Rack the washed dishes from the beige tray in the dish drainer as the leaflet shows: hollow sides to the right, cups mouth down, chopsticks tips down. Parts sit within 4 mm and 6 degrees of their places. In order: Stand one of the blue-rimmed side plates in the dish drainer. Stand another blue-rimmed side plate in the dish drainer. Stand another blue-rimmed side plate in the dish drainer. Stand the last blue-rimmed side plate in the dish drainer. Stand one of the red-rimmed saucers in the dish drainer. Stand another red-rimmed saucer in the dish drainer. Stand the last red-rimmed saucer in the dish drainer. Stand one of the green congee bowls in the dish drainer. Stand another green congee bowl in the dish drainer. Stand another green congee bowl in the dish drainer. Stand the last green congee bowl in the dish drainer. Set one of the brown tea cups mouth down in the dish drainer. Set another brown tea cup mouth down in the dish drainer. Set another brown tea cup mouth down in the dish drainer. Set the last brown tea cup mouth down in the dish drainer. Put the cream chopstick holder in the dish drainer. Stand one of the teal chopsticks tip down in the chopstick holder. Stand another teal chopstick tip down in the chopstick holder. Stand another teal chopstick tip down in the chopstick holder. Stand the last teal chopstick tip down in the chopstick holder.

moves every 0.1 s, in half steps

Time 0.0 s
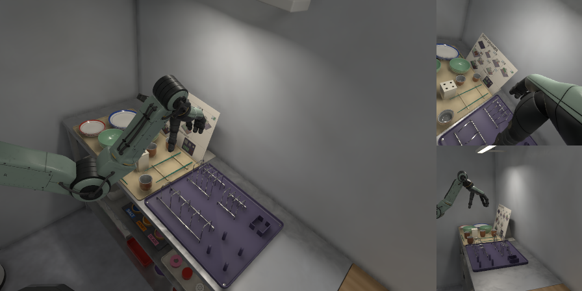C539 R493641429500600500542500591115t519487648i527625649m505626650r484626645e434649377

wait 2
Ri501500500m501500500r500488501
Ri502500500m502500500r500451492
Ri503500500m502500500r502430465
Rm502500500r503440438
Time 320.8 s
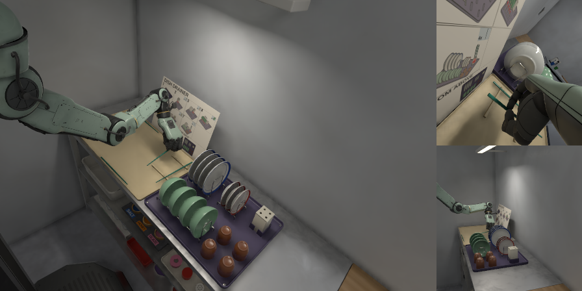C539 R477713494489599490573501432000t522545628i526564631m508553580r487550571e427651438

R512466488517494492500
R515472483519494493500
R522466477519494491500
R532458469522492490500
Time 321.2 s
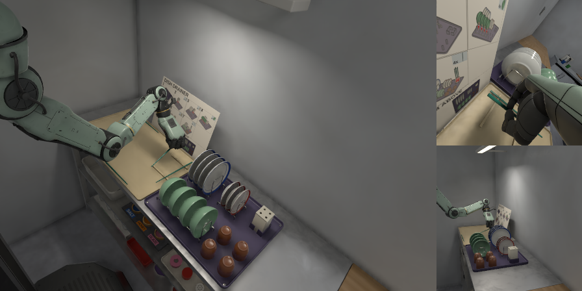C539 R481706490495600505577507437000t522545628i526564631m508553580r487550571e425660427

R538454465522492490500
R551446457525492489500
R561436449525492489500
R568432443525492489500
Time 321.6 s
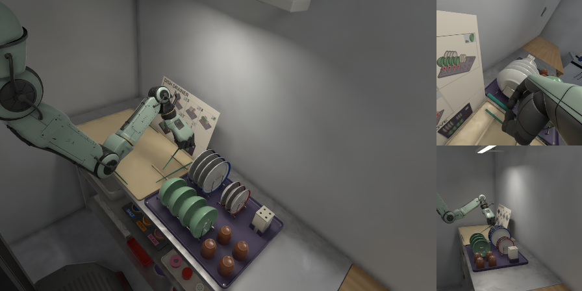C539 R494692481502597524582512444000t522545628i526564631m508553580r487550571e426668414

R572432441525492489500
R574436440525492489500
R575436438523494489500
R575436438522494490500
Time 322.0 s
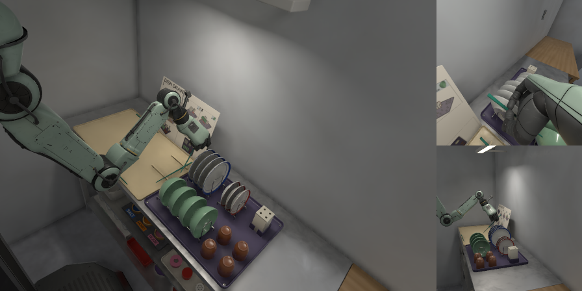C539 R510677468507591542586516451000t522545628i526564631m508553580r487550571e430671404

R575440438522494490500
R577442439522494490500
R577442439520494490500t502503499
R578444437520494490500
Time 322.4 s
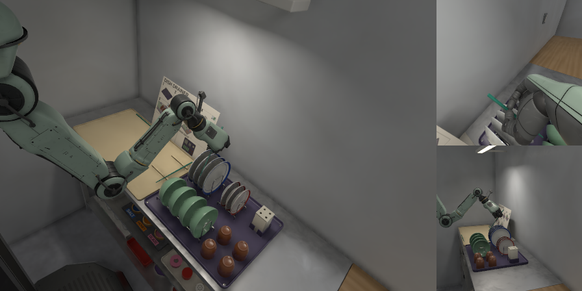C539 R528664455510582556590517459000t523545628i526564631m508553580r487550571e438670397

R581448436522494490500
R581448434524494491500
R582452432525492489500
R584458433525492489500
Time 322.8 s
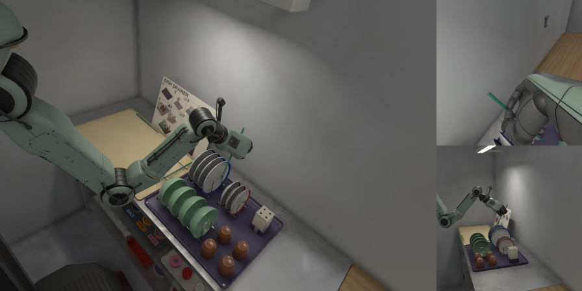C539 R546652441511570571593518468000t523545629i526564631m508553580r487550571e448668388

R585462431525494489500
R588468430527494488500
R589478431530492488500
R586492434531492486500
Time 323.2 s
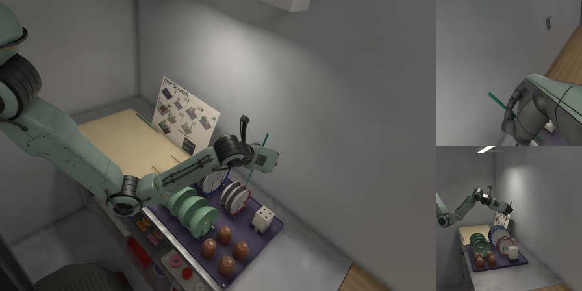C539 R566645427511552585596516478000t523545629i526564631m508553580r487550571e458663378

R577508439530492488500
R563522450529492489500
R548534463527494488500
R536552475525494489500
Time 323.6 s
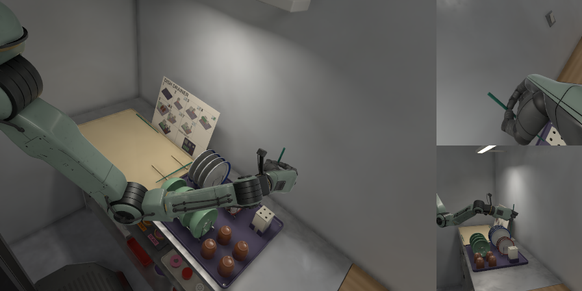C539 R579650417508532595599511488000t523545629i526564631m508553580r487550571e463660369

R527568480525494489500
R520568485522496490500
R511558494518498495500
R504538500510498498500
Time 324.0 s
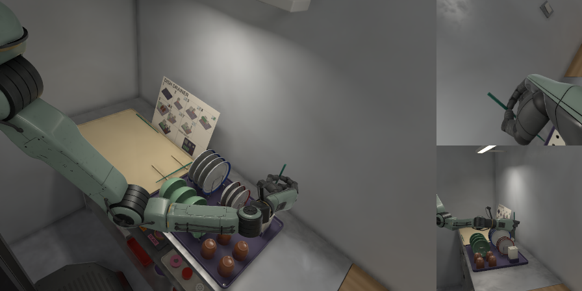C539 R583662414505516599600507493000t523545629i526564631m508553580r487550571e464659366

R499518502
R497504501
R497502501500502500500
hold
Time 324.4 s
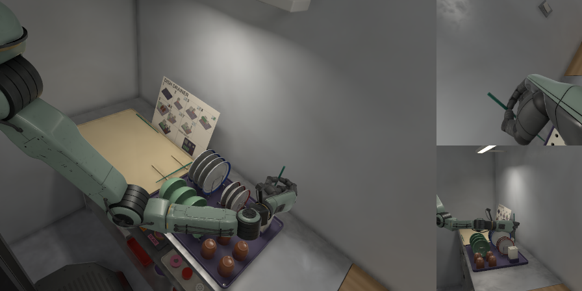C539 R583663414506516599600506493000t523545629i526564631m508553580r487550571e463659366

hold
R500506496
R500512491
R499514488500498500500
